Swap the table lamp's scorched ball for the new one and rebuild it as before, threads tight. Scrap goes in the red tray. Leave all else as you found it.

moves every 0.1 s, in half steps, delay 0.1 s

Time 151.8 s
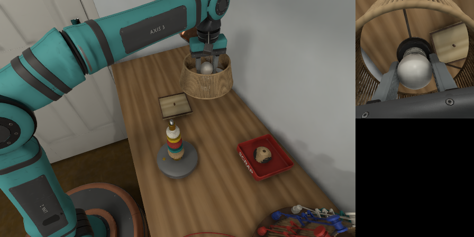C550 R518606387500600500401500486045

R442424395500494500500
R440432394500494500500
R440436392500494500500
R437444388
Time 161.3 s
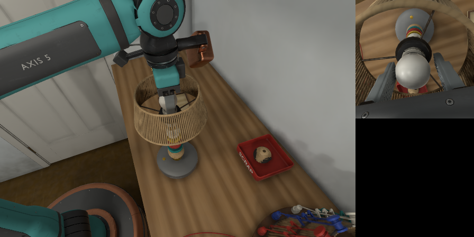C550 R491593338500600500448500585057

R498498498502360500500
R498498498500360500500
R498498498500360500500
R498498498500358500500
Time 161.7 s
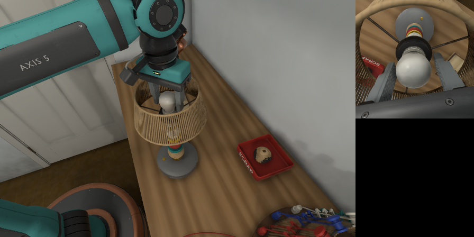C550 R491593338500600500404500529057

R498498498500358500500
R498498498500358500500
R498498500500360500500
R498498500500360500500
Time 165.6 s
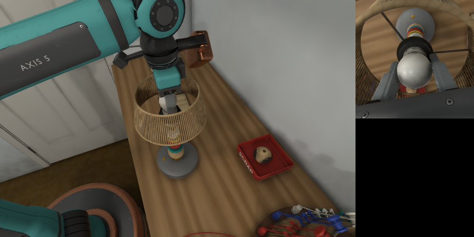C550 R491594337500600499493501600046

R498500500500642500500
R498500500500642500500
R498500500500642500500
R498500500500640500500
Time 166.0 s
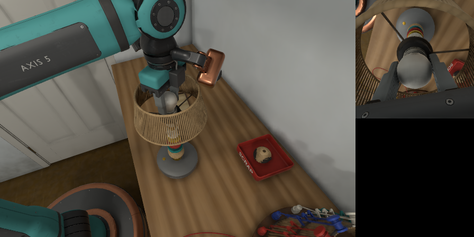C550 R491594337499600500570501572046

R498500500500640500500
R498500500500640500500
R498500500500642500500
R498500500500642500500
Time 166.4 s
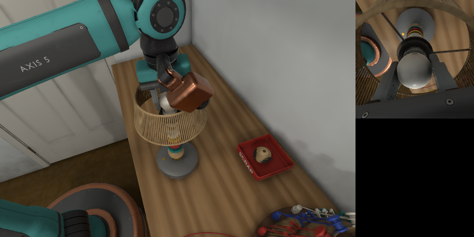C550 R491594337500600500599500486046

R498500500498642500500
R498500500498620500500
R498500500500576500500
hold
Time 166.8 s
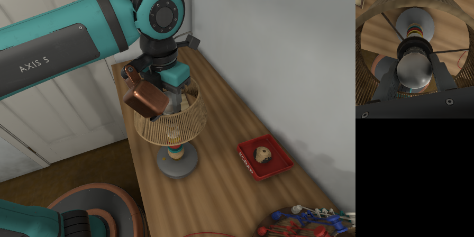C550 R491594337500600500569500427046

hold
hold
hold
R498500500500500500511
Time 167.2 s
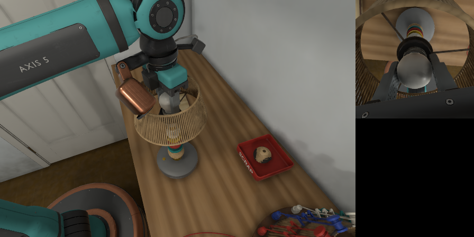C550 R491594337500600500562500422046

hold
R498498500
hold
R498496498500494500500
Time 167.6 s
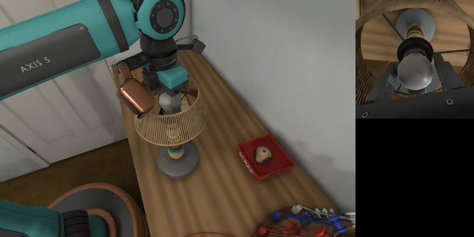C550 R491594338500600500562500422057

R498496498500456500500
R498496498500412500500
R498496498500378500500
R498498500500364500500
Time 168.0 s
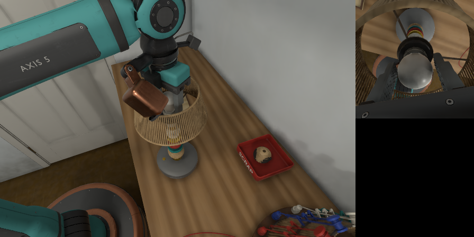C550 R491594337500600500588500453057

R498498500500360500500
R498498500502358500500
R498498498502358500500
R498498498502358498500
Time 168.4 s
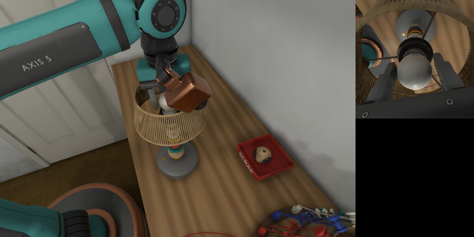C550 R491594338499600500594501533057

R498498498500360498500
R498498498500360498500
R498498498500360500500
R498498498502358500500
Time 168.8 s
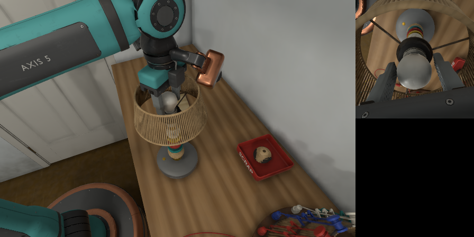C550 R491594337500600499539501592057

R498498498502358500500
R498496498502358500500
R498498498500360500500
R498498498500360500500
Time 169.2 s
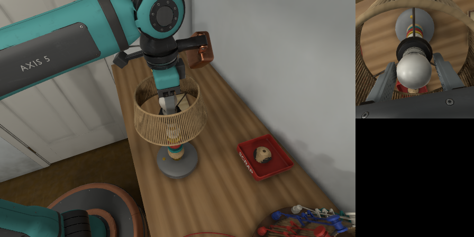C550 R491594337500600499448501585057

R498498500500360500500
R498498500502358500500
R498498498502358500500
R498498498500358500500
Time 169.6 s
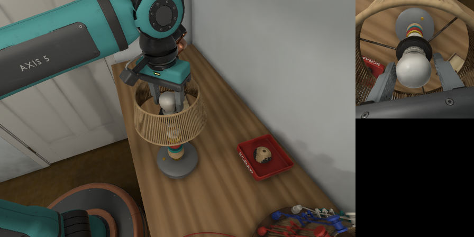C550 R491594337501600500402501518057

R498498498500360500500
R498498500500360500500
R500498498500360500500
R498498498500358500500
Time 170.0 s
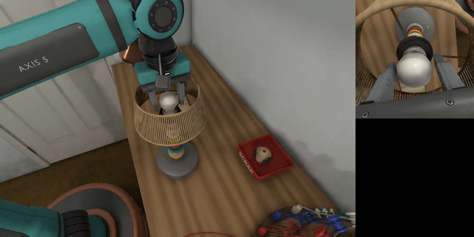C550 R491594337501600500415501448057

R498498498500358500500
R498498500500358500500
R498498500500360500500
R498498500498364500500
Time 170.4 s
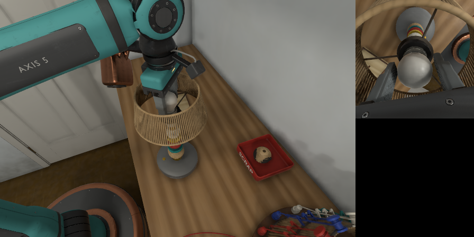C550 R491594338500600501482501402057

R498498498498400500500
hold
R498496498500482500500
hold
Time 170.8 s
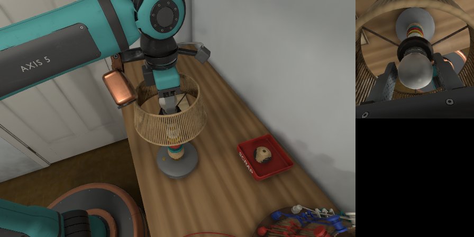C550 R491594337500600500525500403057

hold
hold
R498498500500500500484
hold
hold
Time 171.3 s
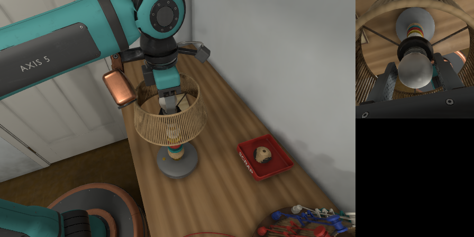C550 R491594337500600500525500403046

hold
R498498500500522498500
R498500500500564498500
R498500498500606500500
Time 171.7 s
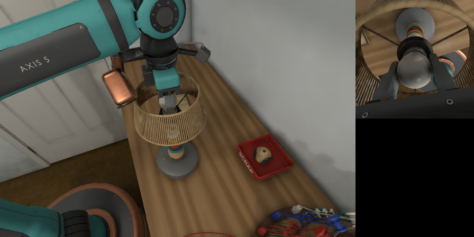C550 R491594337500600501505501400046

R498500498500630500500
R498500500500638500500
R498500500500640500500
R498500500500642502500
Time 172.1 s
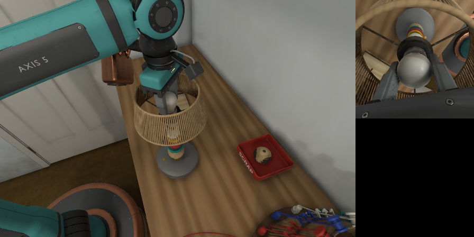C550 R491594337501600500431501428046

R498500500500642502500
R498500500500642502500
R498500500500640502500
R498500500500640502500
